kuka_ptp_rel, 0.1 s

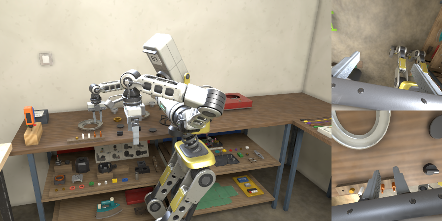R joints 90 74 -91 91 -90 89 104, 430 -439 97, -1 1 -100, -100 -4 1, 27. L joints 1 124 25 106 131 -101 28, 321 346 344, 0 0 -100, 0 -100 0, 110. Torso joints 377. Base. Camera 459 1272 789, -26 -90 -35, -96 27 1

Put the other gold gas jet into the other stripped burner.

R: PTP_REL {A1 -0.59, A2 -4.28, A3 0.14, A4 -3.80, A5 -0.35, A6 -0.56, A7 -3.62}
